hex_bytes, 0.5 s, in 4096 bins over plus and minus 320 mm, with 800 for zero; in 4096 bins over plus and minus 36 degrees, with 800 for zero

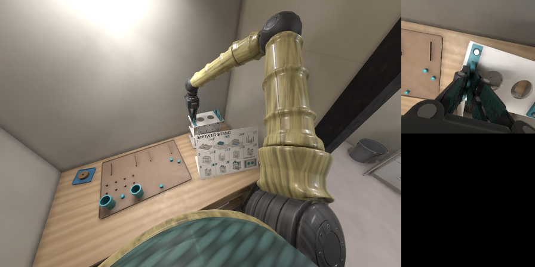R -56 566 778, -2 100 -1, 95 2 33, 7. Base. Head -36 43. Camera 828, 0 69 73, 100 0 0

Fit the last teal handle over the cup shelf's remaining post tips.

7FB8027FF800800800C12800800800800800
